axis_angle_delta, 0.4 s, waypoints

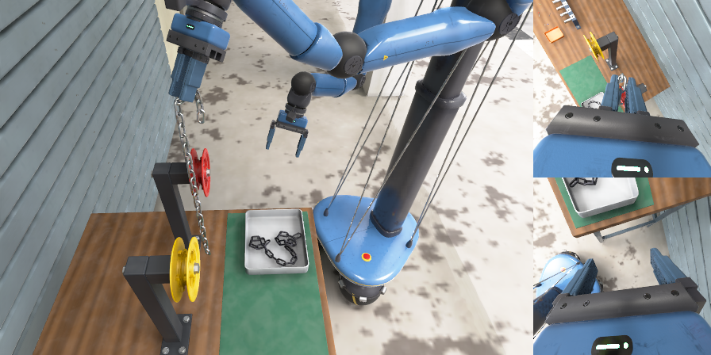R 495 4 180, 37 24 -90, 86 -44 24, 94. L 803 245 604, 49 33 -81, 55 -83 0, 16. Camera 842 795 930, -24 -65 -72, -94 34 0

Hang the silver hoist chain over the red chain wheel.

right position: 0.0 0.0 0.0; rotation: 0.49 -0.87 0.00 0.1
left position: -4.8 -13.9 -5.0; rotation: 0.16 -0.41 -0.90 3.1; gripper: 0.0
